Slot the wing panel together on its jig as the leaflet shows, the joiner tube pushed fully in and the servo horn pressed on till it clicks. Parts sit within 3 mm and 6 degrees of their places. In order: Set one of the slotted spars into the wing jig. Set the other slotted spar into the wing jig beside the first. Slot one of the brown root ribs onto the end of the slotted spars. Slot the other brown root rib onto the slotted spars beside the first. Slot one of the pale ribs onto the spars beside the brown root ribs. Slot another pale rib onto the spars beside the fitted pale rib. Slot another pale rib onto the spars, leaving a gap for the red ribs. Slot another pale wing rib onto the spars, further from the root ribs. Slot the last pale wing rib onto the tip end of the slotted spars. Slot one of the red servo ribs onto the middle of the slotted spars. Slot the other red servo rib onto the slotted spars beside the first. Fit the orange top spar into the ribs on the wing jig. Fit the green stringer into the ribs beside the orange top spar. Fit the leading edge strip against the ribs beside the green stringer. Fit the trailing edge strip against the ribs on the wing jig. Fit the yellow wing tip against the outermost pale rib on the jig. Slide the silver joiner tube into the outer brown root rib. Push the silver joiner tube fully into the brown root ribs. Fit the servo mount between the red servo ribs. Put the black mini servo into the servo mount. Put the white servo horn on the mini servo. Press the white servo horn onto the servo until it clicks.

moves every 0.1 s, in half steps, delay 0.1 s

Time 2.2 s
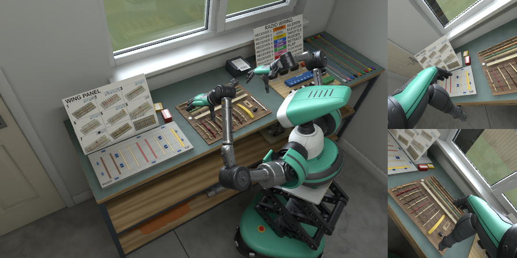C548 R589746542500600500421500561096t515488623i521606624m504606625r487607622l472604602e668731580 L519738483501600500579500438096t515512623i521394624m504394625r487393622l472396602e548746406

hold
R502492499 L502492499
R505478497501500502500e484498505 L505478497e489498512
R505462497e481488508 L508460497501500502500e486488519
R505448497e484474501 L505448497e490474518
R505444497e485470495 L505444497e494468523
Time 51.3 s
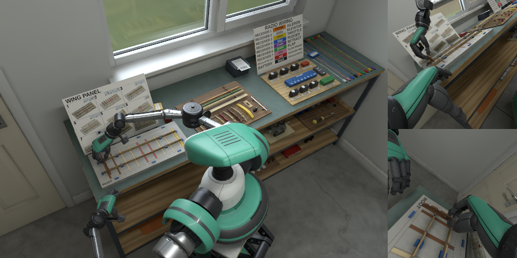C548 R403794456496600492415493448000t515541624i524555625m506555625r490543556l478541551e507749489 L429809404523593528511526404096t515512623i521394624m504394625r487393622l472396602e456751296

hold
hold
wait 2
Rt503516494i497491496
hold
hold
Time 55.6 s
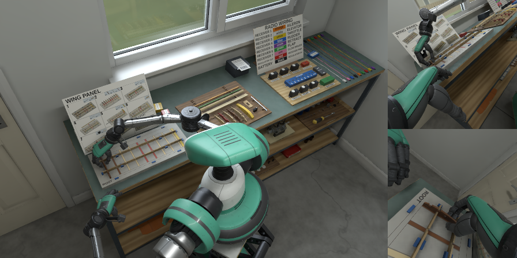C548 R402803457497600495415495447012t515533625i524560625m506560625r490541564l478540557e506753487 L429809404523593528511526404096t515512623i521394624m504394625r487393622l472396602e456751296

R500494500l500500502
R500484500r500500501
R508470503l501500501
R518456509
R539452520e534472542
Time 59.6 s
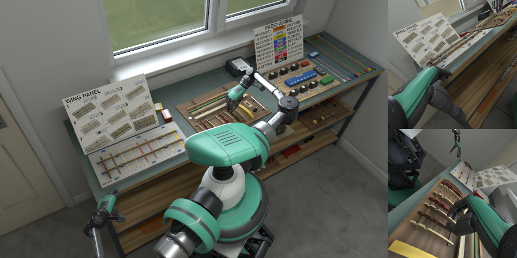C548 R565797551494600493418491443012t515534625i524560625m506560625r490541566l479540559e616740496 L429809404523593528511526404096t515512623i521394624m504394625r487393622l472396602e456751296

R501510503
R500504500
hold
hold
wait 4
R500518500
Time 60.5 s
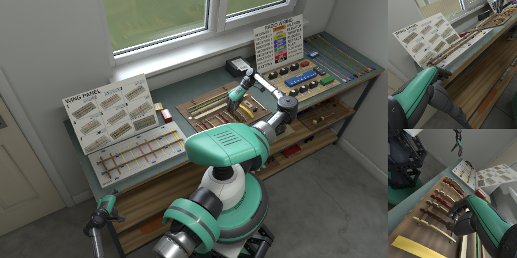C548 R566798552495600493418492443012t515534625i524560625m506560625r490541566l479540559e615740496 L429809404523593528511526404096t515512623i521394624m504394625r487393622l472396602e456751296

R500536500502502501500
R500538500
R502528501t500504500i500497500m500497500
R500514500t500506500i500495500m500495500
R498506499
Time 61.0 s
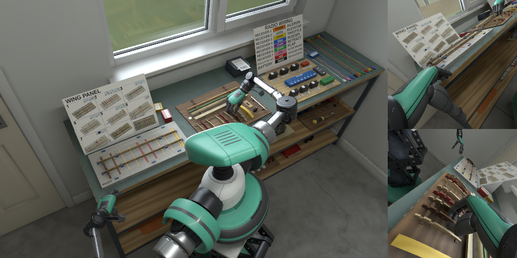C548 R566805552494600494418492444009t515535625i524559625m506559625r490541566l479540559e615741497 L429809404523593528511526404096t515512623i521394624m504394625r487393622l472396602e456751296

R498500499t500506500i500495500m500495500
Rt500502500i500495500m500495500
Rt500503499i499498500m500499500
Rt500510496i499497498m500497497r500500499
Rt501516494i498495497m500495496r500500497l500500497
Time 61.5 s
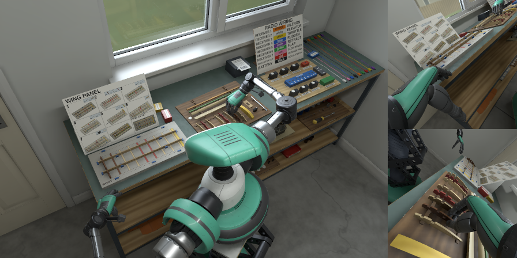C548 R565805552494600494418492444002t515538625i524554626m506554626r490541566l479540559e615741497 L429809404523593528511526404096t515512623i521394624m504394625r487393622l472396602e456751296

R500496500t502518493i498493497m500493496
R500478500r500500497
R500460500i498492497r500500497l501500498e506504494
R500460500l501501498
R500470500t501515494r500500497l501501498
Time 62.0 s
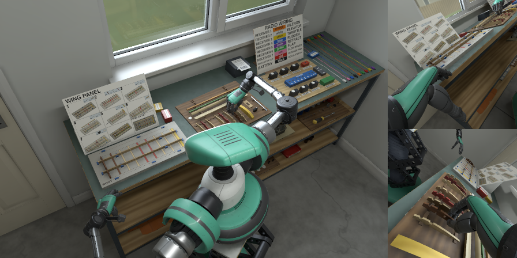C548 R565800552494600494418492444000t515541624i523555625m507555625r490540562l479540556e616741496 L429809404523593528511526404096t515512623i521394624m504394625r487393622l472396602e456750296

R500484500r500500497l500500498
hold
Rr500501497l500500498
hold
R497498497
R479490488t502515494r499501499l500501499
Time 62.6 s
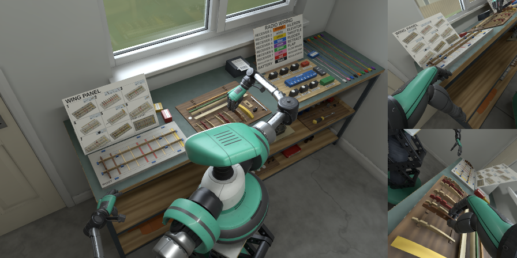C548 R565797552494600494418492444000t515541624i523555625m507555625r490541557l479540552e616741496 L429809404523593528511526404096t515512623i521394624m504394625r487393622l472396602e456751296

R456482476
R429484462
R409492452r500501499
R400496447
R400500447499502502500
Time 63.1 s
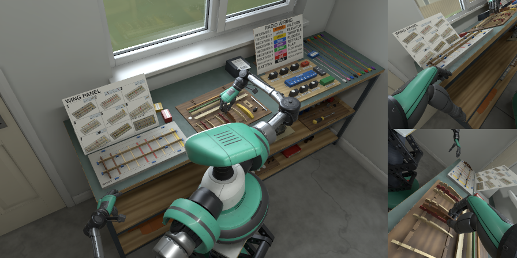C548 R549795543495600494418492444000t515541624i523555625m507555625r490542556l478541551e616740495 L429809404523593528511526404096t515512623i521394624m504394625r487393622l472396602e456751296

R400500447
R400500447
R401500445500502500500
R400500447
R400498447
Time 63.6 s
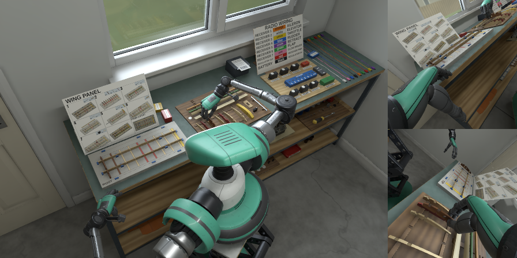C548 R526795529495600494417493445000t515541624i523555625m507555625r490542556l478541551e613740499 L429809404523593528511526404096t515512623i521394624m504394625r487393622l472396602e456751296

R400498447
R400500447499502502500
R400500447
R401500445
R400498447
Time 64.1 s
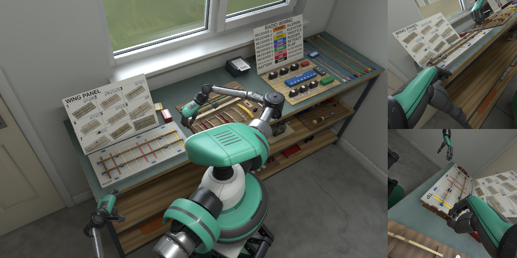C548 R501795514495600494416493446000t515541624i523555625m507555625r490542556l478541551e600743508 L429809404523593528511526404096t515512623i521394624m504394625r487393622l472396602e456751296

R400498447500502500500
R400498447e419514531
R401498445e412508526
R401500445e410506521
R400500447e405506515
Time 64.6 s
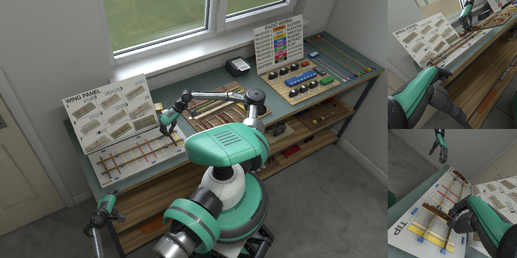C548 R472795498496600494416493446000t515541624i523555625m507555625r490542556l478541551e574747516 L429809404523593528511526404096t515512623i521394624m504394625r487393622l472396602e456751296

R400500447500502500500e404508508
R400498447e400504500
R400498447e400500494
R402500448e401500486
R402502448500502500500e397500478
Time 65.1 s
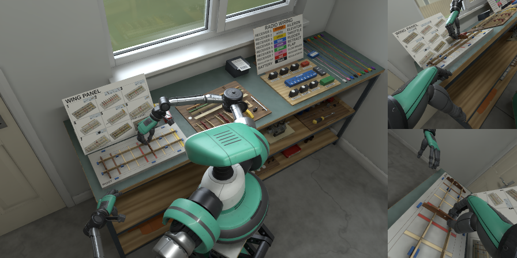C548 R446795483497600494416494447000t515541624i523555625m507555625r490542556l478541551e547749515 L429809404523593528511526404096t515512623i521394624m504394625r487393622l472396602e456751296

R399498449e398498470
R401500450e401500462
R405500451501502503500e405500456
R412504456e416502451
R433508468
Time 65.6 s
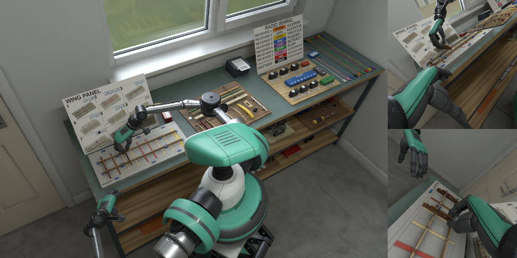C548 R424795470497600493415494448000t515541624i523555625m507555625r490542556l478541551e526748507 L429809404523593528511526404096t515512623i521394624m504394625r487393622l472396602e456751296

R458510481
R479512493
R491508497
hold
Rt502515495m499492496r500501500
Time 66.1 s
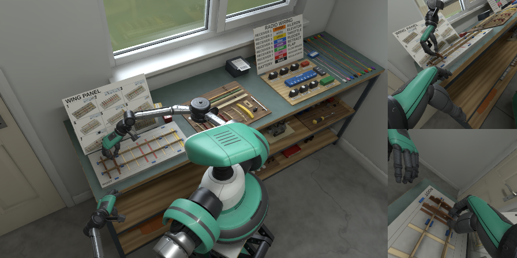C548 R413797464496600494415493448000t515541624i523555625m507555625r490542556l478541551e516750499 L429809404523593528511526404096t515512623i521394624m504394625r487393622l472396602e456751296

R500500500
hold
hold
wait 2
R500508500499500497500
R498518499497498497500
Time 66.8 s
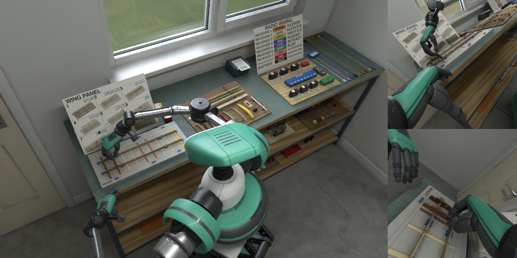C548 R413797464496600494415493448000t515541625i523555625m506555625r490543556l478541551e516750499 L429809404523593528511526404096t515512623i521394624m504394625r487393622l472396602e456751296

R498522499
R499520502
R499518502
R500516500
hold
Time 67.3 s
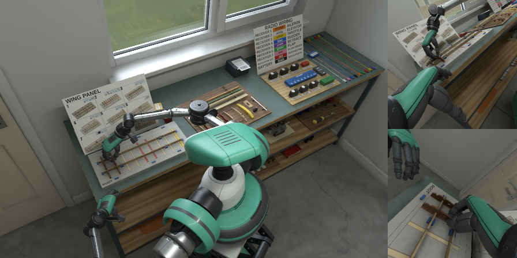C548 R412802464498600492415494447000t515541625i523555625m506555625r490543556l478541551e515753498 L429809404523593528511526404096t515512623i521394624m504394625r487393622l472396602e456751296

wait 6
Rt501508498i500496499m499496499
Rt500501500i500499500m500499500
Rt500499500i500501500m500501500
Rt500499500i499502500m500502500
Rt500498499i499503499m500503499
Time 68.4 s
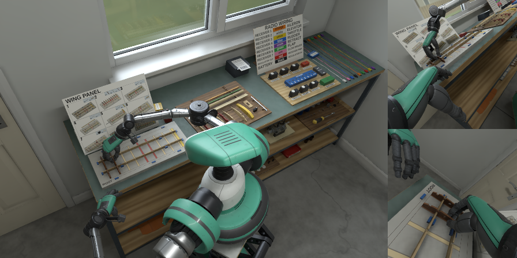C548 R412803464497600492415494447002t515539625i524555626m506555625r490543556l478541551e515753498 L429809404523593528511526404096t515512623i521394624m504394625r487393622l472396602e456751296

Rt500498500i500503500m500503500
R500500500t500494499i500504500m500504500r500498503l500499502
Rt500495500i501502500m500502500r500499503l500498505
Rt500497500m500501500r500498506
Rr500500504
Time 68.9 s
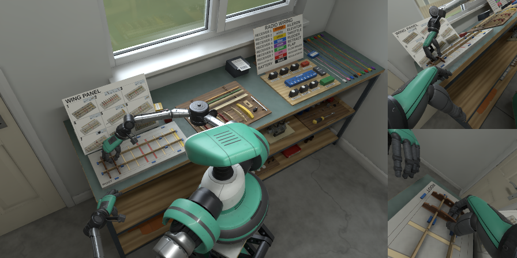C548 R412804464497600492415494447011t515534624i523560625m506560625r490542558l478540553e515753498 L429809404523593528511526404096t515512623i521394624m504394625r487393622l472396602e456751296

Rr500499503l501500502
Rr500500502
Rr500500502l500500502
Rr500500502l500500502
R502494501r500500502
R502484501l501500501
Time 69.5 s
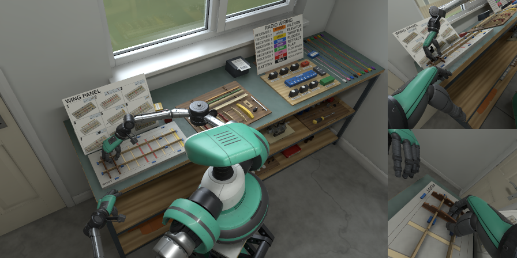C548 R412804464497600492415494447012t515533625i524560625m506560625r490541564l478539558e515753498 L429809404523593528511526404096t515512623i521394624m504394625r487393622l472396602e456751296

R506470502r500499501
R516454508r500499501l500500501
R540450519500498500500e535472532
R571460532e563476548
R593476542e589488555
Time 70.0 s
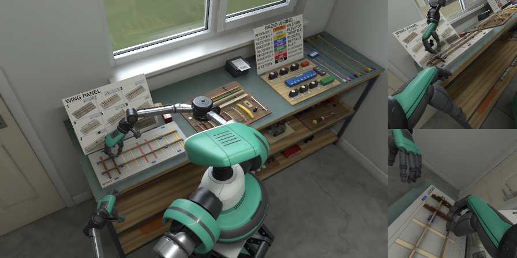C548 R418794466497600493416494447012t515533625i524560625m506560625r490540566l478539560e519749501 L429809404523593528511526404096t515512623i521394624m504394625r487393622l472396602e456751296

R602488547e599496550
R604496548500498500500e602500541
R604500548e603502533
R603500545e604502524
R605502546498498499500e607502517
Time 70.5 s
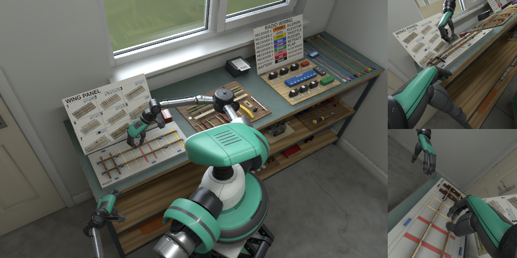C548 R446792481496600493416493446012t515533625i524560625m506560625r490540566l478539560e549748516 L429809404523593528511526404096t515512623i521394624m504394625r487393622l472396602e456751296

R604500548500498500500e607498509
R604500548e602498500
R604500548501498498500e605492493
R604502548
R604500548500498500500
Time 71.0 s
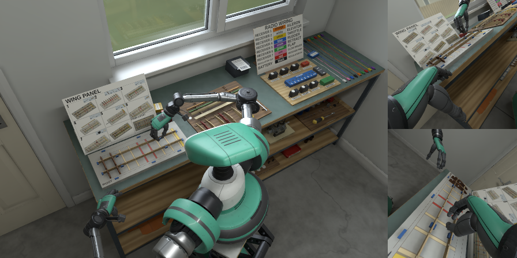C548 R470792493496600493417493445012t515533625i524560625m506560625r490540566l478539560e572747517 L429809404523593528511526404096t515512623i521394624m504394625r487393622l472396602e456751296

R605500546
R604500548
R604502548500498500500
R604502548
R604500548
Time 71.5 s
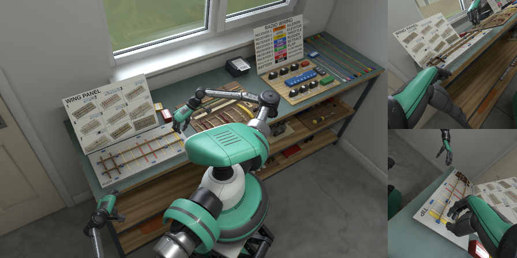C548 R499792507494600494417492444012t515533625i524560625m506560625r490540566l478539560e601743507 L429809404523593528511526404096t515512623i521394624m504394625r487393622l472396602e456751296

R602502547501498498500
R600510546
R582518538
R555524524498498499500
R529524513
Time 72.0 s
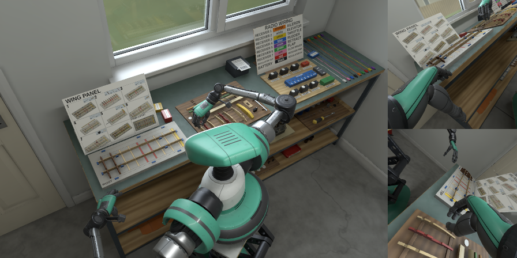C548 R520795517494600494418492444012t515533625i524560625m506560625r490540566l478539560e613740499 L429809404523593528511526404096t515512623i521394624m504394625r487393622l472396602e456751296

R513518507
R503510503e503508499
hold
R500500500
hold
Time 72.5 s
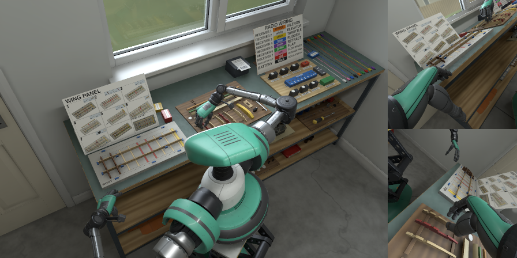C548 R523798519494600493418491443012t515533625i524560625m506560625r490540566l478539560e614741497 L429809404523593528511526404096t515512623i521394624m504394625r487393622l472396602e456751296

hold
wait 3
R500518500502500501500
R500534500503500499500
R500536500
R500524500t500504499i500498500m500498500
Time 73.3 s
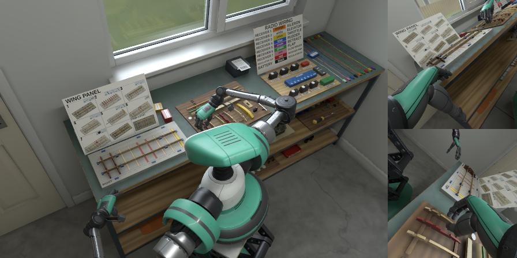C548 R522802519495600494418493443012t515533625i524560625m506560625r490540566l478539560e614741498 L429809404523593528511526404096t515512623i521394624m504394625r487393622l472396602e456751296

R500512500t500506499i500496500m500496500
R501504498t500505500i500496500m500496500
Rt500504500i500495500m500496500
Rt500503500i500495500m500495500
Rt500499500i500495500
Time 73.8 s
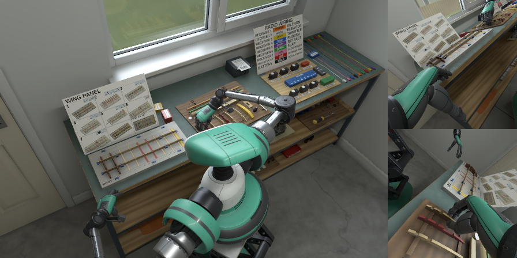C548 R522805519495600494418493443003t515538624i524555626m506556625r490540566l478539560e613741498 L429809404523593528511526404096t515512623i521394624m504394625r487393622l472396602e456751296

Rt500503499i499499499m500499499
Rt501510496i498497498m500498498r500500498l501500498
R500496500t502517494i498495497m500496497r500500497
R500478500t502516494i498494497m499494497l501500497
R500460500i499493497r500500497
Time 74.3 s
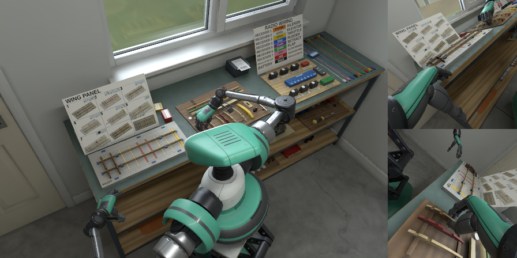C548 R522804519495600494418493443000t515540624i523554625m507555625r490540564l479539558e613741498 L429809404523593528511526404096t515512623i521394624m504394625r487393622l472396602e456751296

R500460500r500500497l501500497
R498470499r500500497
R498484499r500500497l500500498
R500494500r500500497l500500498
hold
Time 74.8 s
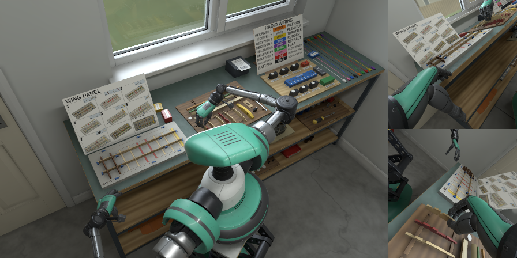C548 R522797519495600494418493443000t515540624i524554625m506555625r491540560l479539554e614740497 L429809404523593528511526404096t515512623i521394624m504394625r487393622l472396602e456751296

Rr499501498l500501498
R497498497
R480492491
R456484480t501513495r500501499l500501499
R431486467500502500500
